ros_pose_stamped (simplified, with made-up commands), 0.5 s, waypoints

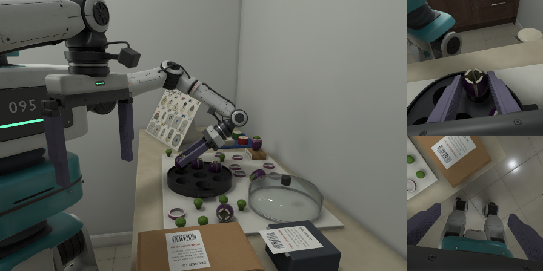R 302 41 257, 0 0 -100, 0 -100 0, 128. L 161 500 87, -62 -52 -59, -64 76 0, 48. Base. Camera 707 -259 455, -49 82 -28, 85 52 2
right_pose: {position: {x: 0.3020, y: 0.0409, z: 0.2572}, orientation: {x: -1.000, y: 0.000, z: 0.000, w: 0.000}}
right_gripper: {position: 0.1280}
left_pose: {position: {x: 0.1615, y: 0.4996, z: 0.0872}, orientation: {x: 0.306, y: -0.838, z: 0.156, w: 0.424}}
left_gripper: {position: 0.0479}
base: {forward: 0.0000, left: 0.0000, turn_left: 0.000}

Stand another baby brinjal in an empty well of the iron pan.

right_pose: {position: {x: 0.3019, y: 0.0409, z: 0.2572}, orientation: {x: -1.000, y: 0.000, z: 0.000, w: 0.000}}
left_pose: {position: {x: 0.1614, y: 0.5005, z: 0.0615}, orientation: {x: 0.305, y: -0.838, z: 0.155, w: 0.426}}
left_gripper: {position: 0.0629}
